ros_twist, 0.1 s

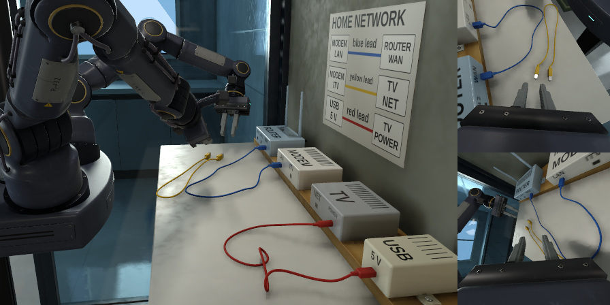R 406 -39 145, 42 75 -52, 21 -63 -75, 34. L 531 244 75, -28 -54 -79, -88 47 0, 24. Base. Camera 252 -972 372, 22 93 -28, 97 -22 0

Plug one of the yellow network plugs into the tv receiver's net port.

right_twist: {linear: {x: -0.012, y: 0.006, z: 0.002}, angular: {x: 0.09, y: 0.00, z: -0.20}}
right_gripper: {position: 0.034}
left_twist: {linear: {x: -0.006, y: 0.004, z: -0.014}, angular: {x: -0.03, y: -0.03, z: -0.38}}
left_gripper: {position: 0.024}
cmd_vel: {linear: {x: 0.000, y: 0.000}, angular: {z: 0.00}}
